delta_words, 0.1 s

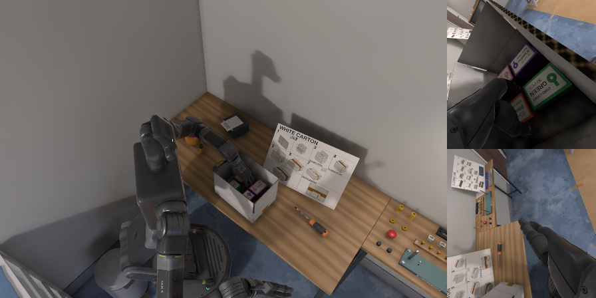R 140 1140 365, 41 36 84, 51 67 -54, 30, tips 61 101 76, 27 142 99, 4 148 107, -17 141 101, -38 119 90. L 45 1403 912, 1 96 27, -72 -18 67, 66, tips 15 -6 124, 21 -88 125, 4 -87 125, -12 -88 121, -28 -90 109. Base. Camera 2273, -3 78 62, 100 3 0

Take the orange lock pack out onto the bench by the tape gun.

R right 0 tipaway 0 open 1t494503500i500502498m500505495r499504496l499502497 L right 0 open 1t500500500i500500500m500500500r500500500l500500500 B500500500
